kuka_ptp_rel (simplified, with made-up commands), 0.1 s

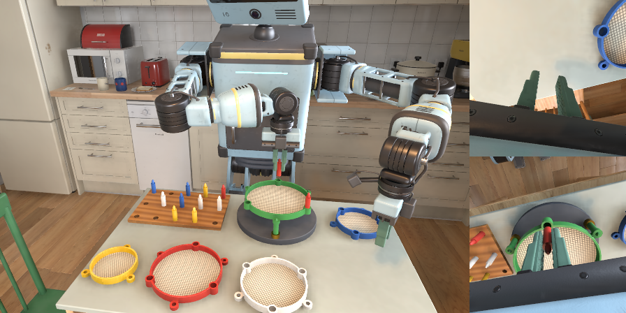R joints 94 1 -87 109 -99 95 -73, 291 76 239, 0 1 -100, -1 100 1, 13. L joints 103 45 -100 79 91 -79 95, 549 321 201, 0 0 -100, -87 50 0, 26. Torso joints 489. Base. Camera 1178 65 673, -90 -13 -41, -14 99 0

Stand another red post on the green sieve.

R: PTP_REL {A1 -0.32, A2 0.08, A3 -0.38, A4 0.02, A5 -0.43, A6 -0.26, A7 -0.02}
R: GRIP(0.0)
